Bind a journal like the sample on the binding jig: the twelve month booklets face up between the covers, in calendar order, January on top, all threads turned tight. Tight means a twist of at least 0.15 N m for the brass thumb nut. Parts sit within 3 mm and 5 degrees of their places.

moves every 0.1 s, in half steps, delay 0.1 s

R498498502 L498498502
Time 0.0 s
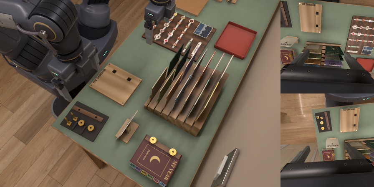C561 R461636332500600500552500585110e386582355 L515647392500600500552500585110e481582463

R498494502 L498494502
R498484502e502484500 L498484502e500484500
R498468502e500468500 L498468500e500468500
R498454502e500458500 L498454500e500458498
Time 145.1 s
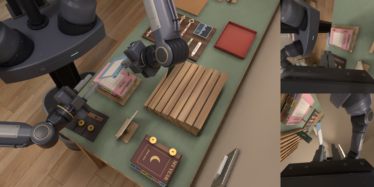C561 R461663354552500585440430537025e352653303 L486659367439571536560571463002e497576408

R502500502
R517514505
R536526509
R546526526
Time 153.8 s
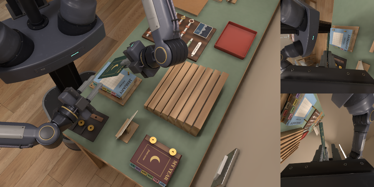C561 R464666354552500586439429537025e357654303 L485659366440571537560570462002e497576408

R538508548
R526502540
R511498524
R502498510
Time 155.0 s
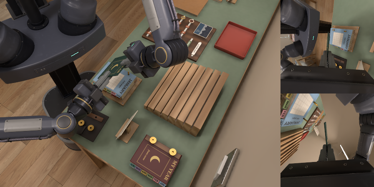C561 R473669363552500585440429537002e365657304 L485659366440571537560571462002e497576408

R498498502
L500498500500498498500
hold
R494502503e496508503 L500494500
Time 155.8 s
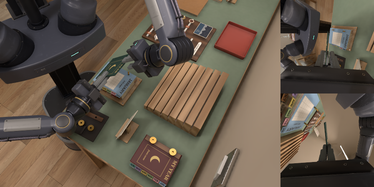C561 R469673366552500585441429537002e362661305 L490655364440571536561570463018e497577407

R492524510513502536500 L554476548482500469500
R496522509514502538500 L550486559479500465500
R495522507516502538500 L545492563479502465500
R495522507516504538500 L545492563479500465500
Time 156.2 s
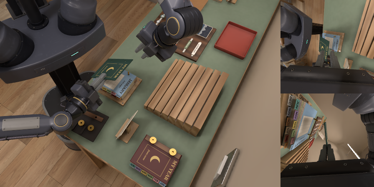C561 R467679368553505585460413530002e361657304 L501650372456585527573552456018e493567420

R495522505516504538500 L545490561479500465500
R495522507516502538500 L547490562479500465500
R495520507515502536500 L545490561479500467500
R495524507513502536500 L544488559479500467500
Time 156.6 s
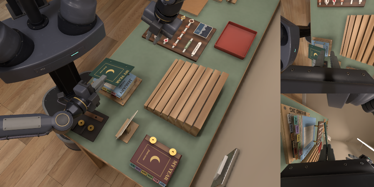C561 R466684369553510584486403520002e363652303 L510648385478597513583525450018e484558437

R495534505509502527500 L538488550484500471500
R497542505507502515500 L528492537488500478500
R498532502504502507500 L514496520494500489500
R498512500
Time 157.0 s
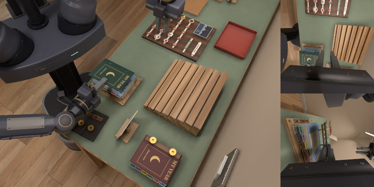C561 R466691370552514584506401513002e366651302 L518646395498600501586502448018e475554450

L498498502
hold
R498498502
R504500509
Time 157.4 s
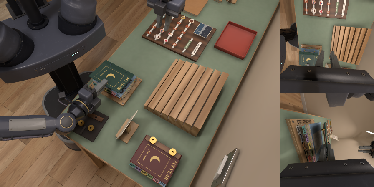C561 R465693370552515584507401513002e366651303 L519646396500600500585500448018e475554451

R509504517
R509504517
R506502511
R501506506
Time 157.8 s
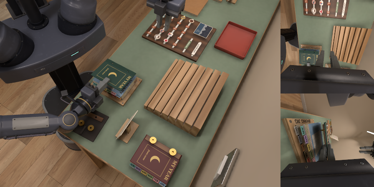C561 R467694373552515584507401513002e368653303 L519646396500600500586500448018e475554451

R500510502
R498514500498498500500
R498512502494498503500
R499504504487500509500
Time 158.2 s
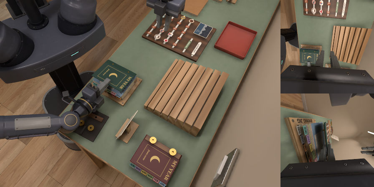C561 R467696373551516585507401514002e369654303 L519646396500600500586500448018e475554451

R501494504484502511526
R499492504487500507500
hold
hold
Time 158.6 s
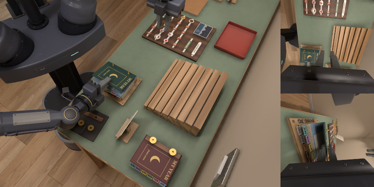C561 R468696374550526583513403522016e372646302 L519646396500600500586500448018e475554451

L498498500
hold
R497498496
R483494475
R468490453498500502506
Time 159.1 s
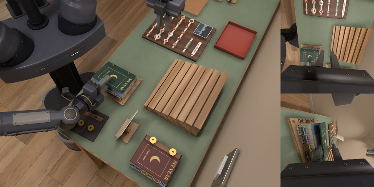C561 R468696373550526583513403522028e372646302 L519646396500600500586500448018e475554451

R463486448487500507500
R470486459476498513500
R476486472469496516500
R482488481467496517500
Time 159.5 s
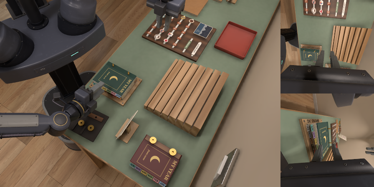C561 R462693364549535580517406530028e367635300 L519646396500600500586500448018e475554451

R484488483467498517500
R482490481467498519500
R482496481467496519500
R482504483465496519500
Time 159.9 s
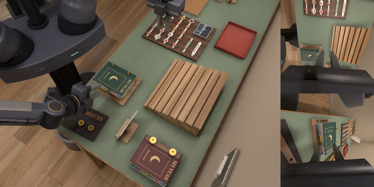C561 R458691359541559570528419552034e371612303 L519646396500600500586500448018e475554451

R482514481465498519500
R480520482467498519500
R482522479467496517500
R482522479465496517500
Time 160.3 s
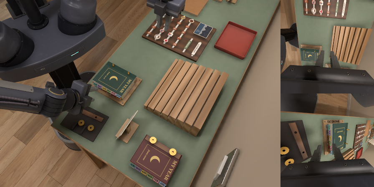C561 R454694355530579553536439570034e380595311 L519646396500600500586500448018e475554451

R479522478465496519500
R479520478465498519500
R481518477465498519500e557460562
R482518479465496519500e560466568
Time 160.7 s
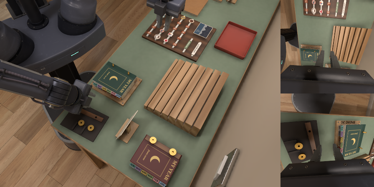C561 R451699351518593533540462583034e391583323 L519646396500600500586500448018e475554451

R479520478465496519500
R482516479467498517500
R484512483472498514500
R487508486480498510500
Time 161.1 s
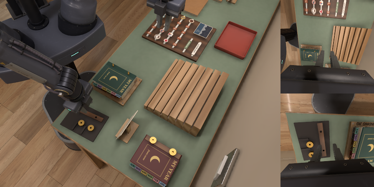C561 R447703346505599509542489590034e404577337 L519646396500600500586500448018e474554451

R492504491489500506500
hold
hold
hold
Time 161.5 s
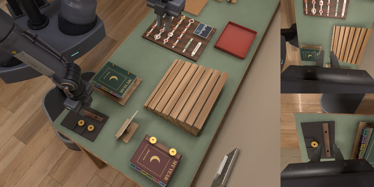C561 R446704344500600500542500591034e409576344 L519646396500600500586500448018e474554451

hold
R496522503
R496542501
R498548500500498500500
R498542498
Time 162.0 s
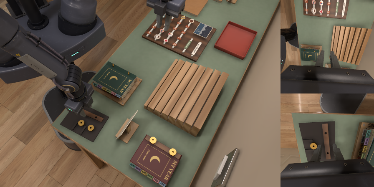C561 R446708344500600500541500591034e412579344 L519646396500600500586500448018e474554451

R496524501
hold
hold
R498500500500500498466
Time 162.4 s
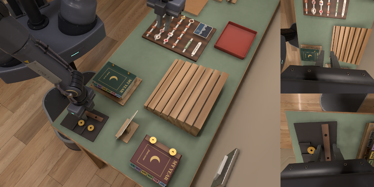C561 R446714344500600500541500591034e416583343 L519646396500600500586500448018e474554451

hold
R498500500500500500500
R498498500
hold
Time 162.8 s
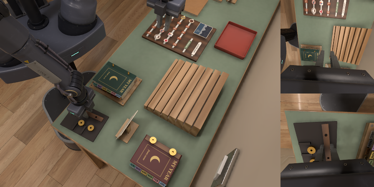C561 R446714344500600500541500591017e416583343 L519646396500600500586500448018e474554451

hold
R498494500
R498470500
R499444504
R511426522500502500500
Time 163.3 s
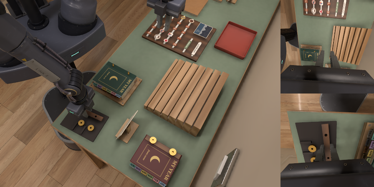C561 R446710344501600500541500591017e414581344 L519646396500600500586500448018e474554451

R525428542500504500500
R543448563500504500500
R552472577500506500500
R555486583500508500500
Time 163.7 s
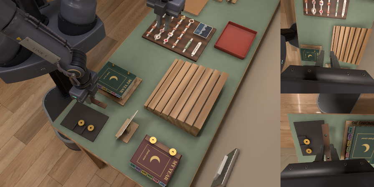C561 R452698353500600499543500590017e410573350 L519646396500600500586500448018e474554451

R558486586500506500500
R558488586502506500500
R558488586502506500500
R558488586502508498500
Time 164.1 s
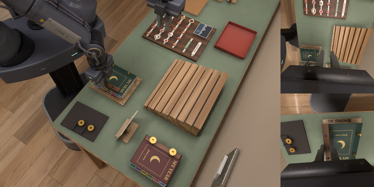C561 R465695371500600500548500588017e417574362 L519646396500600500586500448018e474554451

R555490581500506498500
R539500562500504500500
R524510538500504500500
R509510517
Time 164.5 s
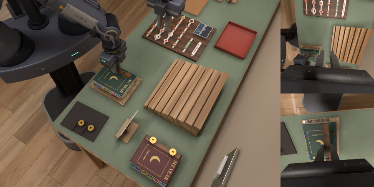C561 R475695386500600500551500586017e424577373 L519646396500600500586500448018e474554451

hold
hold
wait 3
R498498498
hold
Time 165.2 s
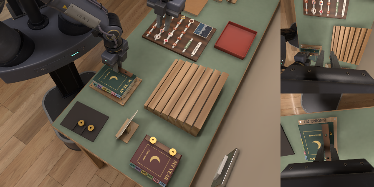C561 R476696387500600500552500585017e425578374 L519646396500600500586500448018e474554451

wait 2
R504502509
R510506518
R510506518
R506504511
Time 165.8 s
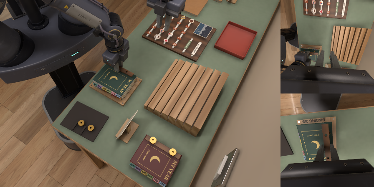C561 R477696389500600500552500585017e426579375 L519646396500600500586500448018e474554451

R501506506
R498510502
R498514500
R498516500
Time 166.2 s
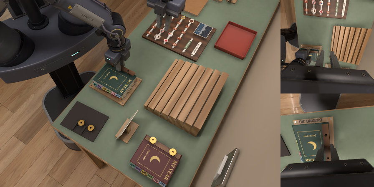C561 R478698390500600500552500585017e427581377 L519646396500600500586500448018e474554451

R496516501
R496514501
R498508500
R498504500
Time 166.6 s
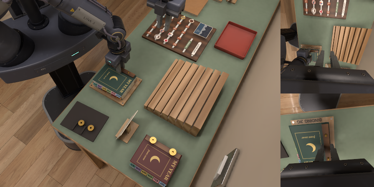C561 R478702390500600500552500585017e429583377 L519646396500600500586500448018e474554451

hold
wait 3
R498504498
R498506498
hold
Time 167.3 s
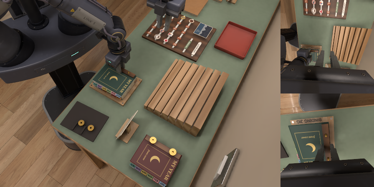C561 R478702390500600500552500585017e429583377 L519646396500600500586500448018e475554451

R498508500
hold
hold
hold
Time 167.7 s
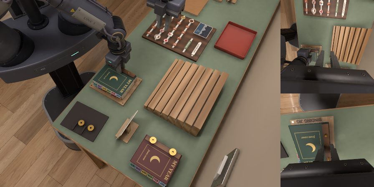C561 R478702390500600500552500585017e429583377 L519646396500600500585500448018e475554451

hold
hold
R498510500
R498512500
R498514498
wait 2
R498514498500500500522
hold
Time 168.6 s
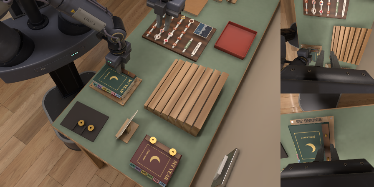C561 R478702390500600500552500585018e429583377 L519646396500600500586500448018e475554451

hold
hold
hold
hold
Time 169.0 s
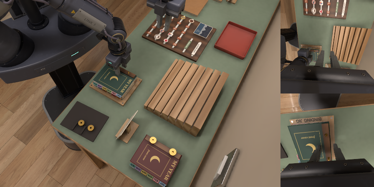C561 R479702390500600500552500585039e430584377 L519646396500600500586500448018e475554451

R496492499
R493464495
R481452477502498498500
R461464447500496498500 L496498501500500498500
